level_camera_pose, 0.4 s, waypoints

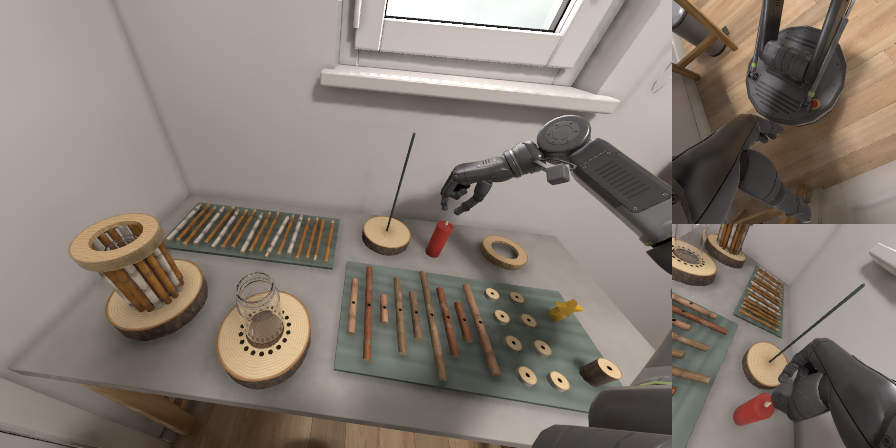R 300 321 454, -10 99 4, -93 -11 36, 5, tips 15 32 124, 15 61 125, 6 44 74, -10 40 66, -22 39 60. L -299 630 -65, -48 88 -4, -88 -48 2, 96, tips 15 12 123, 21 -106 124, 4 -106 125, -13 -107 122, -28 -104 102. Base. Head -24 32. Camera 1269, 4 65 76, 100 -7 0
R575580363490599504407489536005t500500500i500500500m500500500r500500500l500500500 L425657234452588496412452502096t500500500i500500500m500500500r500500500l500500500 B500500500 E500500

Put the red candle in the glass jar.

R578585365492600503407491536006i500501500 L425657234452588497412452502096 B499500500
